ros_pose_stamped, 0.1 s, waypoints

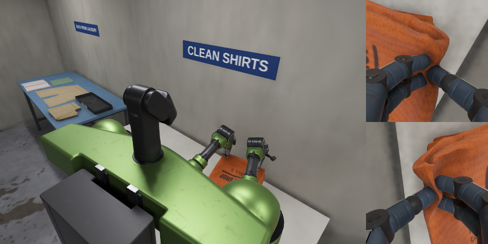R 803 -73 173, 17 -2 -99, -98 11 -17, 0, tips 0 1 142, 12 16 146, -12 16 145. L 792 119 173, 13 2 -99, 98 12 13, 0, tips 0 9 144, 12 -5 146, -12 -6 146. Base. Camera -230 -293 1017, 70 51 -50, 59 -81 -1
right_pose: {position: {x: 0.8032, y: -0.0735, z: 0.1731}, orientation: {x: -0.662, y: 0.745, z: -0.063, w: 0.055}}
right_gripper: {position: 0.0000}
right_thumb: {thumb_x: 0.0000, thumb_y: 0.0011, thumb_z: 0.1422}
right_index: {index_x: 0.0115, index_y: 0.0162, index_z: 0.1457}
right_middle: {middle_x: -0.0115, middle_y: 0.0159, middle_z: 0.1449}
left_pose: {position: {x: 0.7925, y: 0.1189, z: 0.1733}, orientation: {x: 0.661, y: 0.748, z: 0.050, w: 0.044}}
left_gripper: {position: 0.0000}
left_thumb: {thumb_x: 0.0000, thumb_y: 0.0086, thumb_z: 0.1441}
left_index: {index_x: 0.0115, index_y: -0.0050, index_z: 0.1462}
left_middle: {middle_x: -0.0115, middle_y: -0.0056, middle_z: 0.1463}
base: {forward: 0.0000, left: 0.0000, turn_left: 0.000}

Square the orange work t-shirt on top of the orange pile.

right_pose: {position: {x: 0.8127, y: -0.0728, z: 0.1541}, orientation: {x: -0.662, y: 0.744, z: -0.063, w: 0.056}}
right_thumb: {thumb_x: 0.0000, thumb_y: 0.0203, thumb_z: 0.1296}
right_index: {index_x: 0.0115, index_y: -0.0021, index_z: 0.1383}
right_middle: {middle_x: -0.0115, middle_y: -0.0008, middle_z: 0.1382}
left_pose: {position: {x: 0.8019, y: 0.1184, z: 0.1542}, orientation: {x: 0.661, y: 0.748, z: 0.050, w: 0.043}}
left_thumb: {thumb_x: 0.0000, thumb_y: -0.0152, thumb_z: 0.1303}
left_index: {index_x: 0.0115, index_y: 0.0149, index_z: 0.1352}
left_middle: {middle_x: -0.0115, middle_y: 0.0152, middle_z: 0.1350}
base: {forward: -0.0002, left: -0.0004, turn_left: 0.000}
